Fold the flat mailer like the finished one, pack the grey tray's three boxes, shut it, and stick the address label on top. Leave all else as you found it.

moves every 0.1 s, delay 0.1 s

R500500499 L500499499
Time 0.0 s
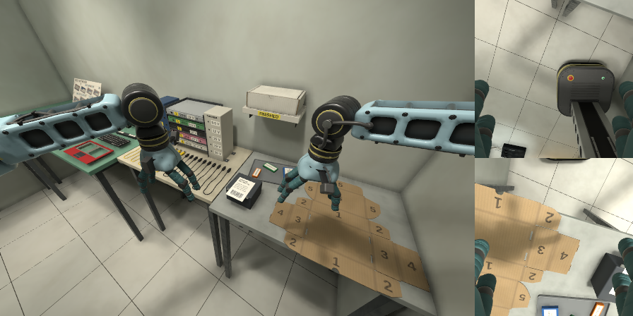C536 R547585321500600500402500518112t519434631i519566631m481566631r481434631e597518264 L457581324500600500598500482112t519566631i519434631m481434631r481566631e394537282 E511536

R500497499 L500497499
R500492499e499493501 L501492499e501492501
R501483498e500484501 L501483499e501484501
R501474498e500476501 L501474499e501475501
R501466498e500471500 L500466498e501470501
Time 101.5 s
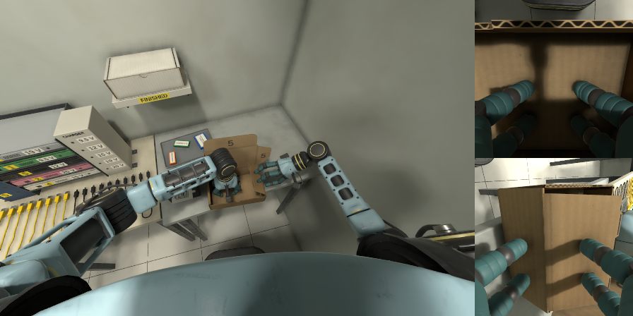C557 R525648320424563487438423489046t519469631i519531631m481536632r481468631e587609255 L491663314500600500401500484034t519525631i519475631m481474631r481525631e428596274 E493557

R489509499504500475500i500502501m500497500
R491509500504500474500e496500509 Lm500496501
R492508500505500474500i500502501m500497500
R492507500505500475500t500499500m500498499 Lt500496499r500504501
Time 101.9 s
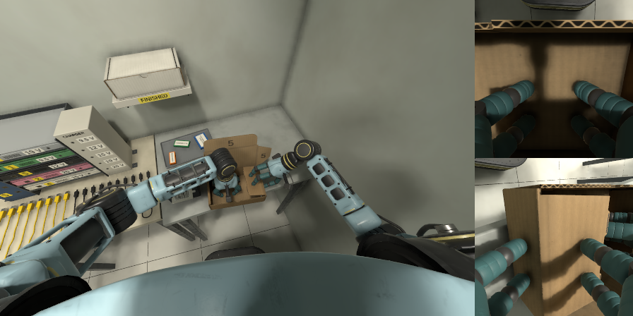C557 R523651320442581489420441486047t519468631i519532631m481534632r481468631e587608258 L491663315500600500401500484034t519525631i519475631m481474631r481525631e428596274 E493557

R493505500505500475500m500498499
R493503500504500475500 Li500504499
R494502500504501474500 Lm500496501
R494501500504501474500 Lr500503502
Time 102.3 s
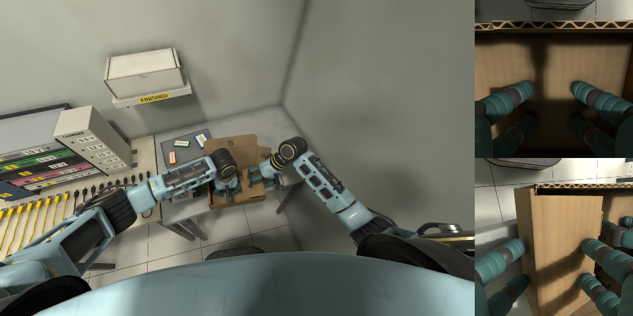C557 R521653320465594494408465484049t519467631i519533632m481531631r481468631e584608262 L491663315501600500401501484031t519523630i519475631m481475631r481526631e427597274 E493557

R494501501504500474500
R494500501504500474500 Lt500499501
R496500501504500479500t500501500 Lt500500501i500503500
R497500501m500501501
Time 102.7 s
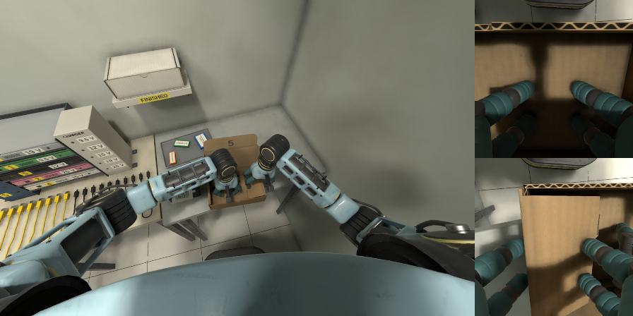C557 R520653319491600498402491483049t519467631i519533632m481531631r481468631e578608269 L491663315500600501401500484031t519523631i519475631m481474631r481525631e428597274 E493557

Ri500499500 Lt500501501
R499501501500500497500i500499499m500502500 Lt500502501m500497501
Li500503501
Rt500501499 Lt500503501r500503502
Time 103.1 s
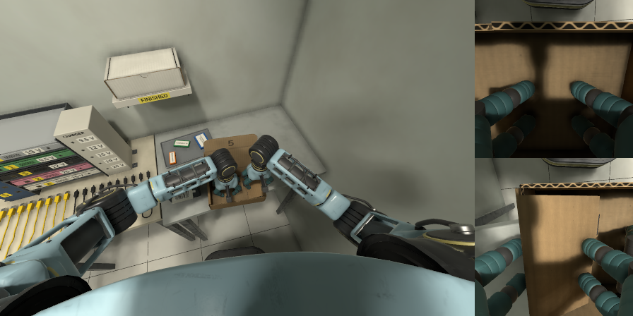C557 R520653319500600500401500483049t519468631i519533631m481532631r481467631e577608270 L491663315500600501401500483031t519523631i519475631m481474631r481525631e428596274 E493557

Ri500499500m500500501r500501500
R500502502501500500500i500495501m500496501r500505500 Lt500503501
R501504504502499500500i500495500m500495500 Lt500504501
R501507507503499500500i500495500m500495500r500501500
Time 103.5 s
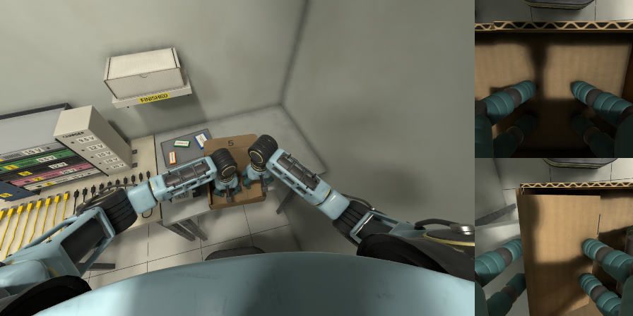C557 R520653320500600501401500483048t519468631i519532631m481531631r481468631e577608270 L491663315500600500401500483031t519523631i519476631m481474631r481526631e428596274 E493557

R502510509504499501500t500500501i500495500m500494500 Lt500504501i500501500m500498501
R502511509506500501500i500495500 Lr500502501
R502511509509500501500i500499500m500499500r500502500 Lt500505501
R502510508512500502500t500506499i500492498m500492498r500510498
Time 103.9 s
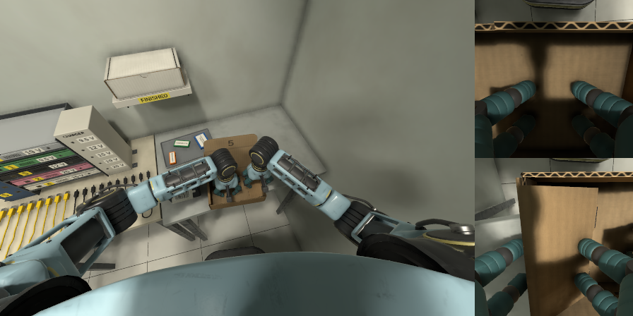C557 R521655322499600505402500482044t519468631i519528631m481527631r481469631e578608269 L491663315500600501401500483031t519523631i519476631m481474631r481526631e428597274 E493557

R502509508514500502500i500492498 Lr500501502
R503508508515500503500t500507499i500491498m500491498r500510498 Lt500506501i500500501m500499501r500501502
R502506508515500503500t500505499i500491498r500507498 Lr500501501
R502505509514500502500i500493499m500496499r500506499 Lt500506501i500499501r500500501
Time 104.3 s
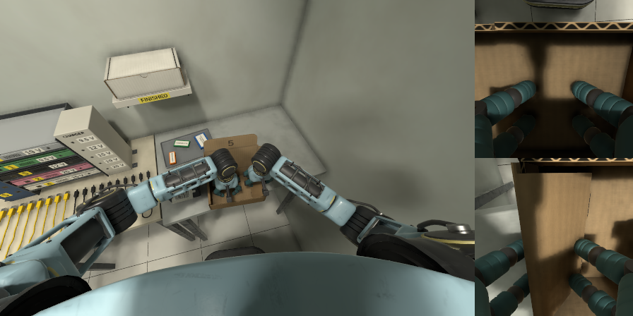C557 R522658324497598519402500482034t519474630i519524630m481520630r481477630e582608265 L491663315500600501401500483032t519524631i519476631m481474631r481526631e428597274 E493557

R502503509512500502500m500497499 Lm500499500
R502502508510500501500t500504500i500491499m500494499r500508499
R503501505507500501500t500505499i500490498m500493498r500508498
R503501503505500501500t500506499i500489497m500492498r500509498 Li500498500
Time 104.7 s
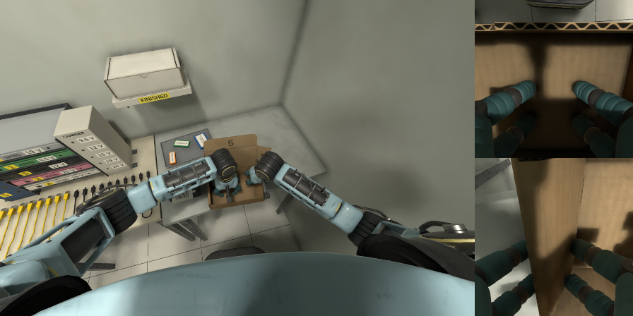C557 R522658327494595532402500482024t519479630i519519630m481515629r481482629e585608262 L491663315500600501401500483033t519525631i519476631m481474631r481526631e428596274 E493557

R504501502504500501500t500506499i500488497m500491498r500510497 Lr500499501
R504500502504500500500t500505499i500487496m500490497r500511497 Lm500500501
R503500502504500500500t500505499i500486496m500489497r500512496 Li500498501m500501500
R502499502i500484494m500488495r500513495
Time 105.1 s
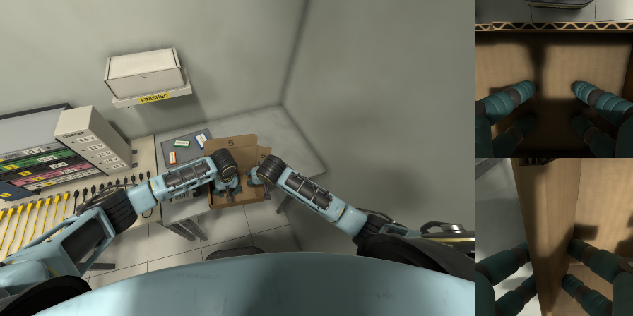C557 R523658327493593535402500483019t519483629i519519630m481514629r481483630e587607261 L491663315500600501401500483033t519525631i519476631m481474631r481525631e428597274 E493557

R502499502503500500500t500505498i500483494m500486494r500514494
R502498502503500500500t500506498i500481493m500485493r500515494 Li500498501
R502497502504500500500i500480492m500484492r500516493 Lt500506501m500502500
R502496502504500500500t500507498i500479492m500483492r500517493 Lr500499501
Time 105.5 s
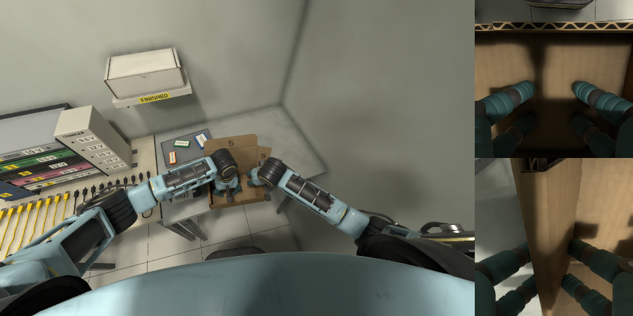C557 R523658327493592538402500482018t519484629i519518630m481513629r481484630e588607260 L491663315500600501401500483033t519525631i519476631m481474631r481525631e428596274 E493557

R502495501504500500500t500508497i500478491m500482492r500519492
Ri500477490m500482491r500520491 Li500497501m500503500
R502494501t500509496i500476489m500481490r500521490 Lt500505502
Rt500509496m500481490r500521489 Lt500504502
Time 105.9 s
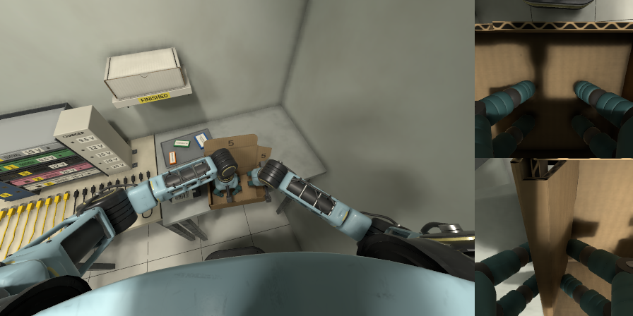C557 R524658326493591541402500483010t519486628i519512629m481510628r481486629e589607259 L491663314500600501401500483034t519526631i519476631m481474631r481526631e428596273 E493557

R500495501t500509496i500482491m500481490r500521489 Lm500503500
Ri500487493r500520488 Lm500503500
Rt500509496i500486493m500481489r500521488 Lt500503501r500498500
R499496501501500500500i500485492r500522487 Li500496501
Rt500510495i500484491m500479487r500523486 Lm500504500
Ri500483490r500524485 Lt500502501i500495502
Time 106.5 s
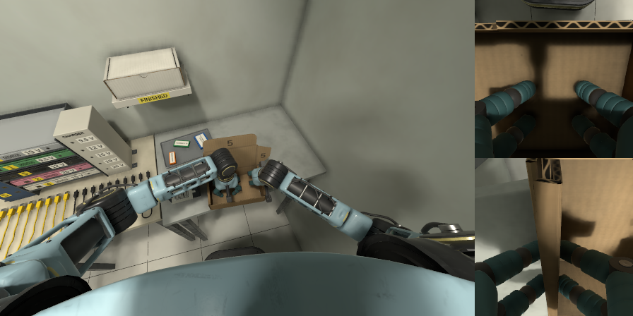C557 R524657327493591541402500483004t519488627i519508627m481508627r481489629e589607259 L491663314500600500401500483034t519527631i519476631m481474631r481526631e428596273 E493557

Rt499511495i500482490m500477486r500525484 Lr500497500
R500498501505500501500t499508497i500487494m500482490r500520489
R500498501513500502500t500504499i500492497m500487493r500515492 Lt500501501
R500499501520500503500t500502500i500496499m500490495r500512494 Li500494502
R499499501524500504500t500501500i500498499m500492496r500509495
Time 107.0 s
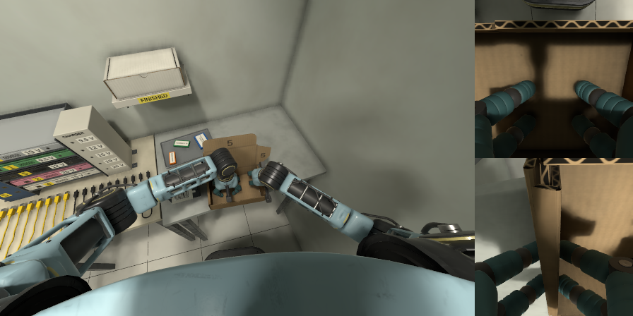C557 R524657327492588547401500483005t519488628i519509627m481509628r481489629e590607256 L491663314500600500401500483034t519526631i519475631m481475631r481525631e428596273 E493557

R499500501525500504500t500499500i500499500m500494497r500508496 Li500495501
R499501501525499504500i500501500r500506497e506500471 Lr500498500
R499504501523499504500t500498500m500495497r500505497 Lt499502500
R499507500519499503500t500498501i500502501m500496498r500504498 Lm500500501
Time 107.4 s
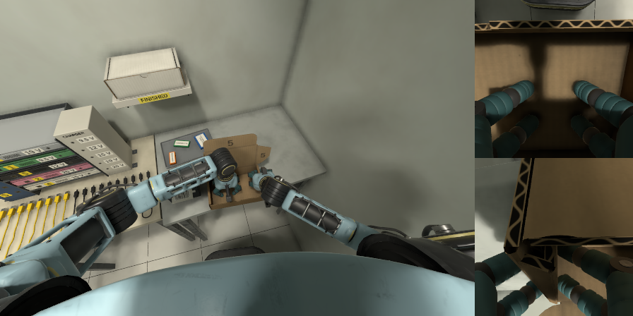C557 R523657328489573567401500483008t519486628i519510628m481510628r481488628e593607248 L491663315500600500401500483034t519525631i519475631m481477631r481525631e428596274 E493557

R499509500514499502500i500498499m500498499r500503499 Lm500499501
R499511499
R499511499i500498499r500503499 Lm500498501
R500510500t500504500i500495499m500494499r500507499 Lt500501501
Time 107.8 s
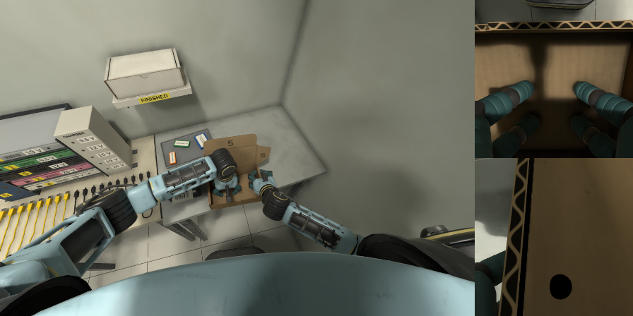C557 R523659329486562578402500482009t519484629i519510628m481510628r481487629e592608245 L491663315500600500401500483035t518525631i519475631m481477631r481525631e428597274 E493557

R500501501r500507498 L500501501500500500500m500497500
Rm500495499 Lr500499500
R500499502t500502499 Li500497501m500497500
L500501501i500497501
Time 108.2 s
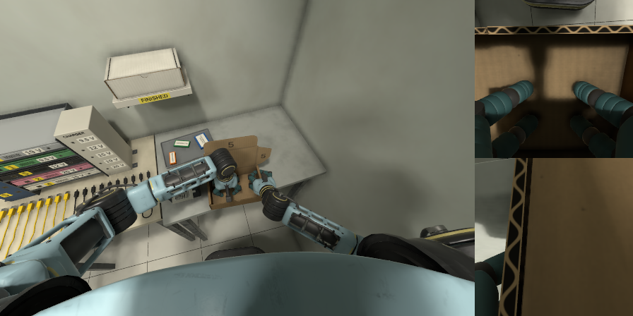C557 R523659328486563577402500482006t519486630i519509628m481509629r481487629e592607244 L491663314500600500401500483036t518526631i519473631m481475631r481524631e428596273 E493557

Rm500495498 Lt500501501i500498501r500501500
Li500499501m500501500
R500504499 L498506498m500501500
R501508498502501501500r500507498 L497511496i500500501
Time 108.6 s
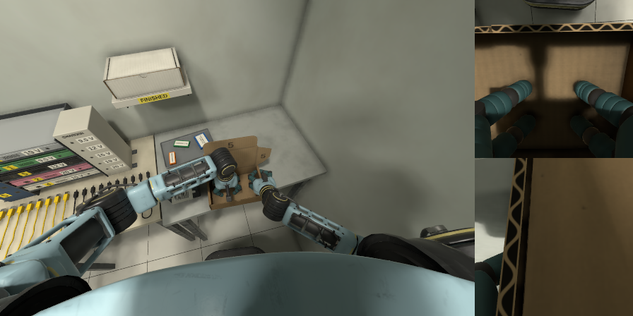C557 R523659328486562577402500482006t519486629i519509628m481509629r481487629e592607244 L491663315500600500401500483037t518526632i519473632m481475631r481525631e428596273 E493557

R501507497 L497513496500501500500t500500499i500501500
R501504498
R501503498
Lt500500501i500502500
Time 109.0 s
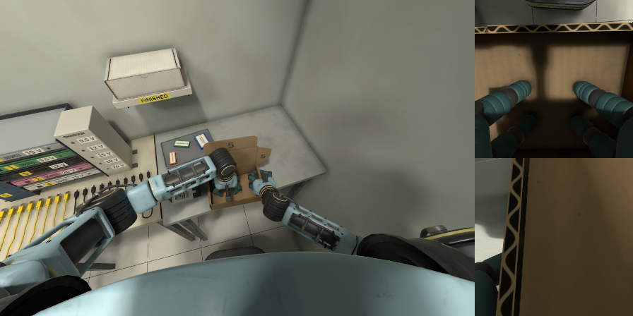C557 R523659328486562577402500483006t519486629i519509628m481509629r481487629e592607244 L491663315501600500401501483037t518525630i519472631m481475631r481525630e428596273 E493557

Li500503500
Li500504500
L498512497500500501500r500501501
Li500505500
R500500500500500500500t500501500
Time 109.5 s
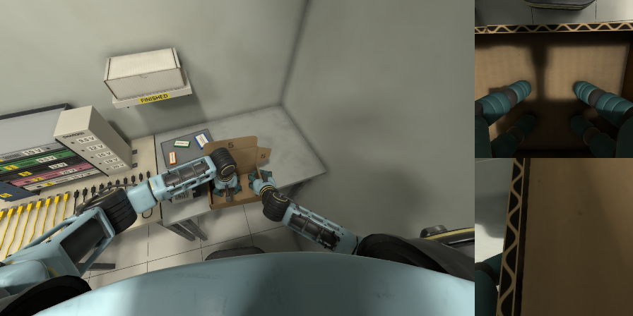C557 R523659328486562577402500483007t519486629i519509628m481509629r481487629e592607244 L491663315501600500401501483037t518525631i519472631m481475631r481525631e428596273 E493557

Li500506500
Lr500501501
Li500507499
R500500500500500500500 Lm500499500
Li500508499
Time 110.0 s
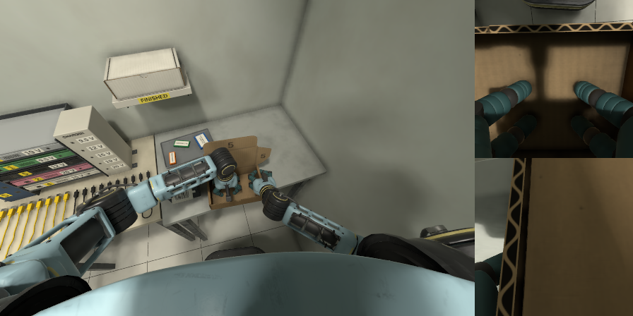C557 R523659328486563577402499483007t519486629i519509628m481509629r481487630e592607244 L491663315500600500401500483037t518526631i519473631m481475631r481525631e428596273 E493557

Lt501499501
Li500505500
hold
Ri500498499m500497499r500503499 Lm500500501
Rt500501500i500499500m500499500r500501500 Li500503500r500502501
Rt500498500i500502500m500502500r500498500
Rt500496500i500504500m500504500r500496500 Li500502500
Rt500490500i500511500m500512500r500491500
